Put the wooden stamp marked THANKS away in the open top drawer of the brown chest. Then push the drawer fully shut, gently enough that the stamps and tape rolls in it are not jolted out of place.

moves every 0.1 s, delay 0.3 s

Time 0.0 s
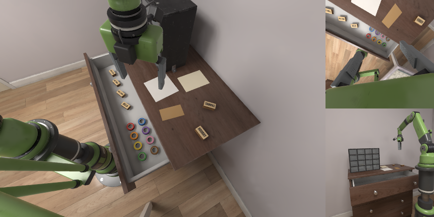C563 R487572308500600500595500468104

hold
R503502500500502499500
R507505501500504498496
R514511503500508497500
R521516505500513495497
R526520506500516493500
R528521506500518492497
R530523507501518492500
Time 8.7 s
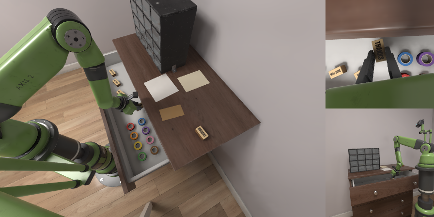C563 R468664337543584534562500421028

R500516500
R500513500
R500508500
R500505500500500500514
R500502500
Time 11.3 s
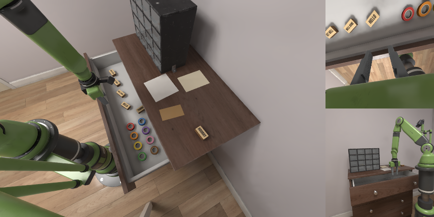C563 R422638333501600500544499410042

R470528508504500500500
R487537506505500499500
R498539505505500499500
R503532503504500499500
R502520501503500500500
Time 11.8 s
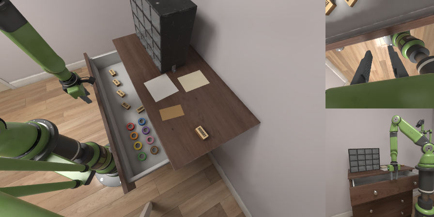C563 R404647337502600504544503410042

R501509501502500500500
hold
hold
R500500500
hold
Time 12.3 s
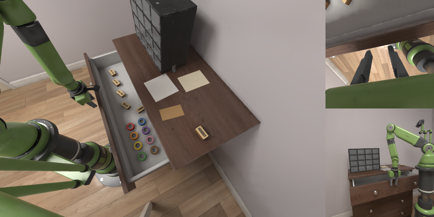C563 R404657338502600508544506411042

R502501500
R505500502502501499500
R509500505503501499500
R513500507504500498500
R518501509505500497500
R523501511507501496500
R532501517509501495500
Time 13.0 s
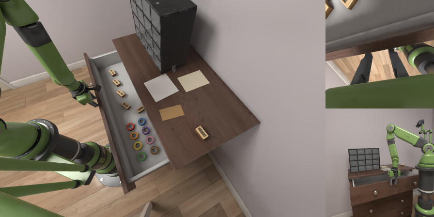C563 R408657339504599512544509411042

R539501521510502494500
R541501522510502492500
R542501523509502491500
R542500523507502490500
R544500524506503490500
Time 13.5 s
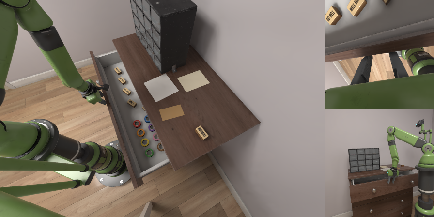C563 R422658346511596524543517412042

R545500524506503489500
R546500525506503489500
R544500524506502489500
R541500523506502490500
R536500520505502492500
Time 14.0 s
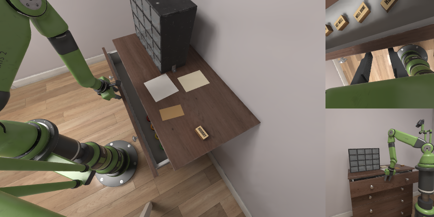C563 R441658355527591532543518412041

R531500517
R525500514502501497500
R518499511
R514499508
R512499507
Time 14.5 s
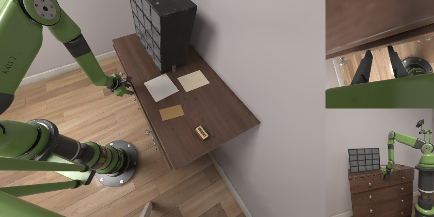C563 R456658363536586536543519412041

R510499507
hold
hold
R500495502
R493490498
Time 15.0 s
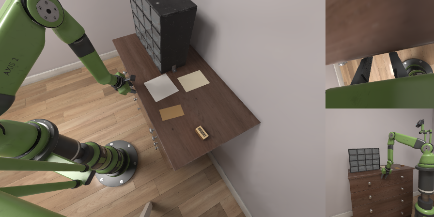C563 R459658364536586536543519412041

R479481491
R467476484
R465475483
R470479486
R478485490
R486491493
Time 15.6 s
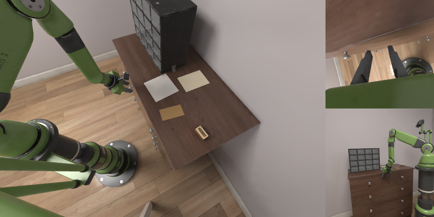C563 R450650360538585537543519412042

R493496497
hold
hold
hold
hold
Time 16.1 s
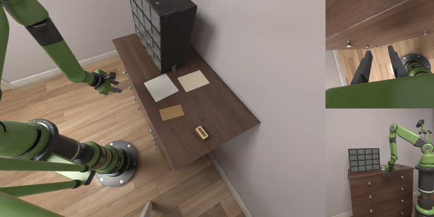C563 R442644356538585537543519412042

hold
hold
hold
hold
hold
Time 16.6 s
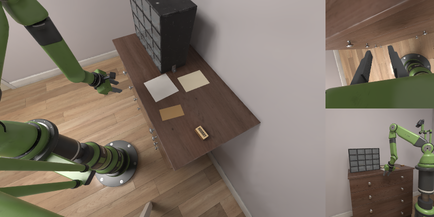C563 R442644356538585537543519412042

hold
hold
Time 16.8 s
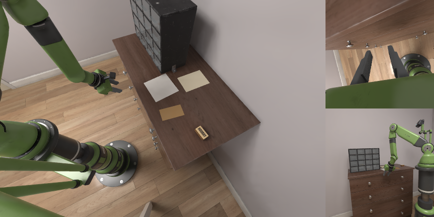C563 R442644356538585537543519412042

hold
hold
hold
hold
hold
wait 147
done
